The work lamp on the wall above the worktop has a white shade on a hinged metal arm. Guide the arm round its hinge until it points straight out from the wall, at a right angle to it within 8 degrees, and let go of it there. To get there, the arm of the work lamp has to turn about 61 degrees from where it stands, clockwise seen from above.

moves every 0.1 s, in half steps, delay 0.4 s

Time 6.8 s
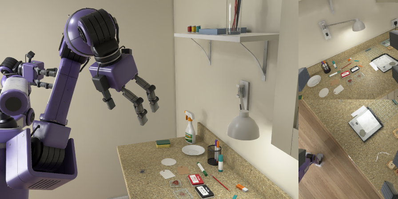C516 R481556425522592531578502438128e433514481 L399549542597521489487505401128e324608590

hold
R511502510499498497500
R526504524
R548504543496496494500
R568506561496492489500
R576506572497490488500
R578504573495490487500
R577502570496492485500
R576500572498492486500
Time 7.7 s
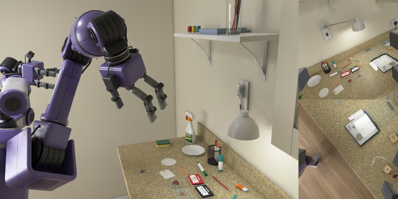C516 R491557434525592530581497441128e435518487 L399549542597521489487505401128e324608590

R578500573498490486500
R578500573496490485500
R578500573496492485500
R578500573496492485460
R578500573498490486460
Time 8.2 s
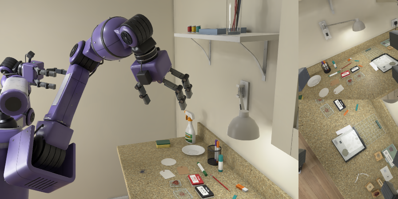C516 R512558454533590530585485449128e439525497 L399549542597521489488505401128e324608590

R578500573498490486460
R579500571496492485500
R579502571496492485460
R578504573498490486469
R579506571498490486500
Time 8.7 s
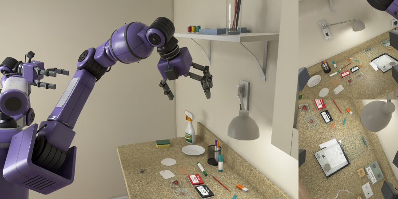C516 R534558474541586529586473457122e444533503 L399549542597521489487505401128e324608590

R580506569496492485500
R580510569496492485500
R580516569498490486500
R579522567498490486500
R572528559498492486500
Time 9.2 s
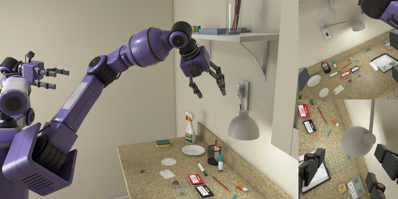C516 R556559493549582529586461466075e453540505 L399549542597521489487505401128e324608590

R562532547498494486500
R546530533499494488500
R533524520499496493500
R520516509500498496500
hold
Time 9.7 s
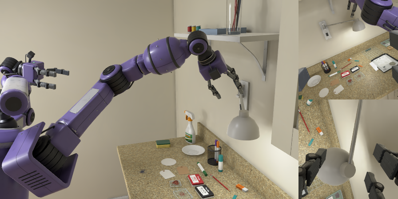C516 R575566510555578531583451475075e464550503 L399549542597521489487505401128e324608590

R500500500
hold
hold
R509510504
R523526513501498498460
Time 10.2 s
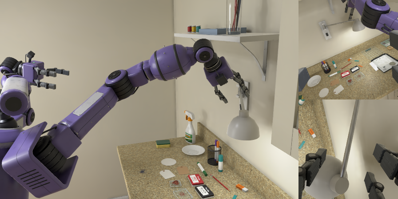C516 R580570513557576532582448476075e466553503 L399549542597521489487505401128e324608590

R535542519501498498460
R541552522500500500460
R540550519
R532540517
R523526513501500498465
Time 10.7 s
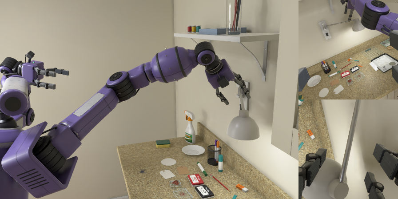C516 R584575516557575532582447477075e469556503 L399549542597521489487505401128e324608590

R514518509501500498460
R507510503501500498475
R505506503
hold
hold
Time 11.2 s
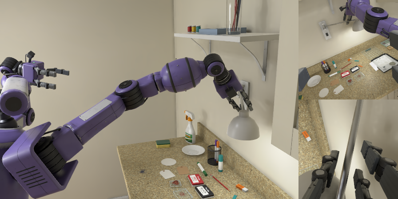C516 R592585520557575532582447477023e476563500 L399549542597521489487505401128e324608590

R504504502500500500497
R496506505501502503500
R485506508502508505500
R464506516504514506500
R449506524508520506500
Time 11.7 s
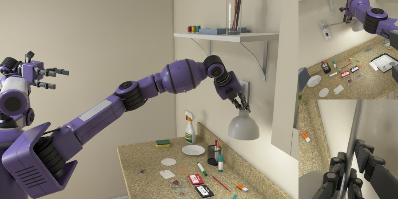C516 R592586520558575532582447476011e476564500 L399549542597521489487505401128e324608590

R438506532510526507500
R433504539512530508500
R434504546514530507500
R438504550514530507500
R443504555514530507500
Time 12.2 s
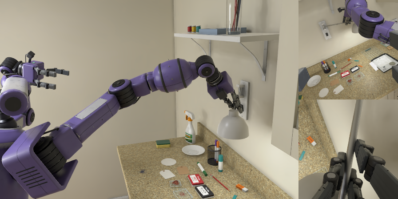C516 R582586524560575527578453459011e464563512 L399549542597521489487505401128e324608590

R446502556514530507500
R452502559514530507500
R457502562515530505500
R460502565516528503500
R464500565516528503500
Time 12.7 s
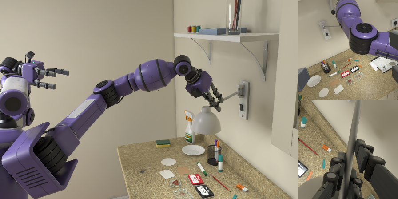C516 R565586536563575518563464431011e447567526 L399549542597521489487505401128e324608590

R470500568516530503500
R474500568516528503500
R480500561514524502500
R486500553513520502500
R493500539511514501500
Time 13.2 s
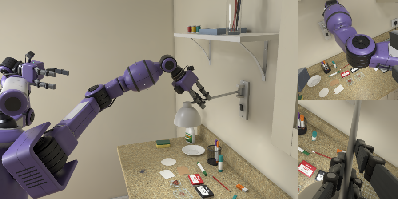C516 R555587550565575511542476413011e439572531 L399549542597521489487505401128e324608590

R496500527508508502500
R499500515
hold
hold
R503500504500498500513
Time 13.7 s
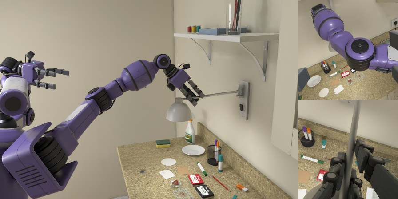C516 R550587564565576504521487403011e439575531 L399549542597521489487505401128e324608590

hold
hold
hold
hold
Re502506501
Re508520502
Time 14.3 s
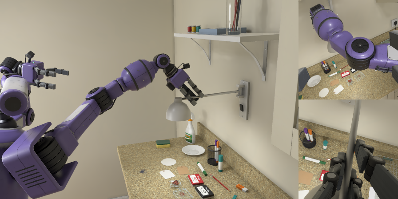C516 R550587565565576505521488403019e440575531 L399549542597521489487505401128e324608590

Re514528502
Re515528501
R496494500500500500540e511522501
R479476497500500500540e494504504
R460460496500500500540
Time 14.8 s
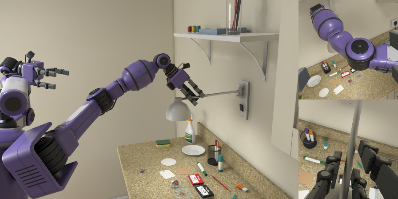C516 R550586565565576505522488403024e441576531 L399549542597521489487505401128e324608590

R440440496500500500540
R426432493500500500540
R419432492500500500540
R417438493499500502540
R415442493499500502540
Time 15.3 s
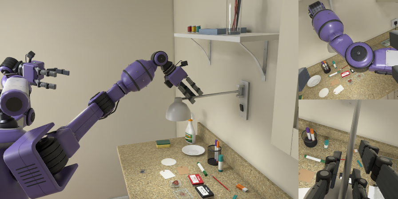C516 R546582564565576505522488403031e440579532 L400549542597521489487505401128e324608591

R419450492499500502531e464498505
R433462492e484512506
R458480495e494512504
R482494500
hold
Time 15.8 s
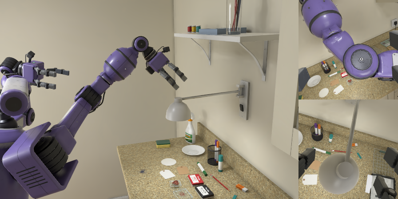C516 R524564562565576506522488403116e425573535 L399549542597521489487505401128e324608591

hold
hold
hold
R500500500
hold
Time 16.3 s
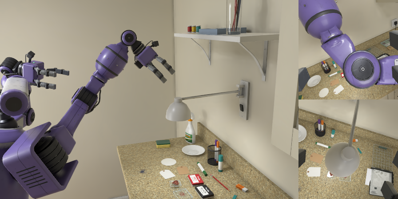C516 R514558562565576506522488403128e422575536 L399549542597521489487505401128e324608591

hold
hold
hold
hold
hold
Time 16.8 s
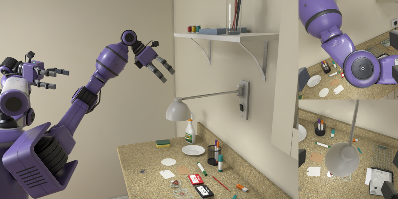C516 R514558561565576506522488403128e422574536 L399549542597521489487505401128e324608591

hold
hold
hold
hold
hold
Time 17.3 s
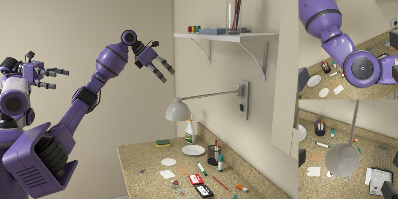C516 R514558561565576506522488403128e422574536 L399549542597521489487505401128e324608591

done
